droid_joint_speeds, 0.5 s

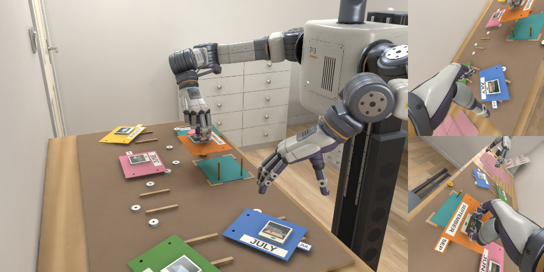R joints 77 42 -76 104 101 -65 -33, 490 -64 111, 0 1 -100, 0 100 1, 39, tips 15 21 124, 23 73 125, 7 76 125, -11 43 57, -22 41 52. L joints 61 93 -58 123 95 -55 -4, 440 349 147, 0 0 -100, -83 56 0, 96, tips 15 12 123, 21 -106 124, 4 -106 125, -13 -107 122, -28 -104 102. Torso joints 671. Base. Camera 815 876 518, -31 -87 -39, -94 34 -2

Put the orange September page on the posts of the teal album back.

[-0.01, -0.01, -0.02, 0.15, -0.09, 0.06, 0.18, 0.75, 0.000, 0.000, 0.000, 0.000, 0.000, 0.000, 0.000, 0.000, 0.000, 0.000, 0.000, 0.000, 0.000, 0.000, 0.000, 0.00, 0.00, 0.00, 0.00, 0.00, 0.00, 0.00, 0.00, 0.000, 0.000, 0.000, 0.000, 0.000, 0.000, 0.000, 0.000, 0.000, 0.000, 0.000, 0.000, 0.000, 0.000, 0.000, 0.000, 0.000, 0.000, 0.000]
